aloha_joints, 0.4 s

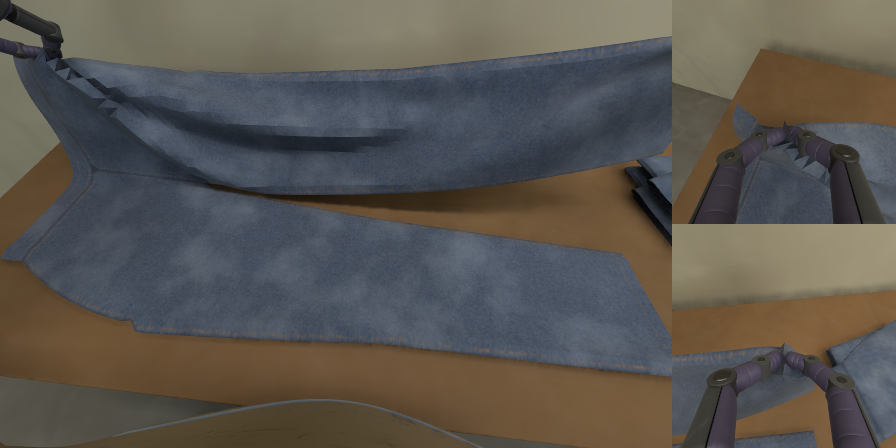R joints 155 49 -116 108 -78 -1 -116, 507 -382 1085, 73 -13 -68, -18 -98 0, 0, tips 0 -9 143, 0 8 143. L joints 150 58 -120 101 -80 -5 -124, 505 479 1031, 64 22 -74, 34 -94 1, 0, tips 0 10 145, 0 -5 144. Torso joints 352. Base. Head 6 54. Camera 111 8 1210, 58 6 -81, 10 -100 0
[2.625, 1.011, -2.100, 1.756, -1.394, -0.088, -2.156, 0.00, 0.000, 0.010, 0.145, 0.000, -0.005, 0.144, 2.701, 0.862, -2.026, 1.888, -1.370, -0.017, -2.020, 0.00, 0.000, -0.009, 0.143, 0.000, 0.008, 0.143, 0.352, 0.000, 0.000, 0.000, 0.098, 0.949]

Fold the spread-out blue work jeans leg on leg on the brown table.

[2.705, 1.061, -2.097, 1.861, -1.470, -0.064, -2.112, 0.00, 0.000, -0.020, 0.125, 0.000, 0.033, 0.115, 2.838, 0.891, -2.069, 1.996, -1.408, 0.061, -1.962, 0.00, 0.000, 0.017, 0.127, 0.000, -0.028, 0.117, 0.353, 0.000, 0.000, 0.000, 0.098, 0.948]
